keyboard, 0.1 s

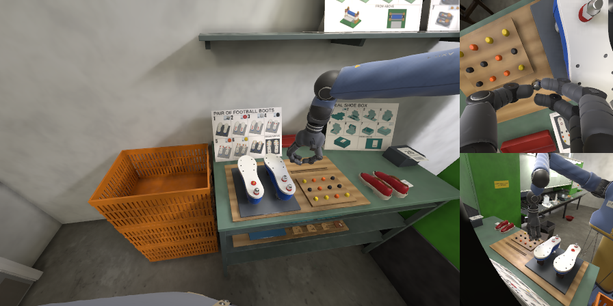R 335 499 538, 0 100 0, -95 0 30, 6, tips 0 -17 159, 15 16 161, -15 7 158. Base. Camera 638, 0 64 77, 100 0 0

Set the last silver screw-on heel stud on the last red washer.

> a21 r6 s9 x6
